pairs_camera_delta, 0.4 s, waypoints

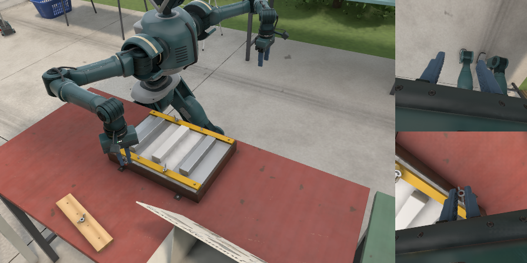R -242 96 997, 5 75 65, -92 28 -26, 14. L 311 -335 1407, 6 75 66, -55 57 -61, 57. Base. Camera 842, -5 -75 -66

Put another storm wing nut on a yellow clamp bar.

R: position x=+25 y=-37 z=+47 rotation rx=-0.3 ry=-10.9 rz=-9.9 grip=-14 | L: position x=+0 y=+0 z=+0 | base forward=+0 left=+0 turn_left=+0.0
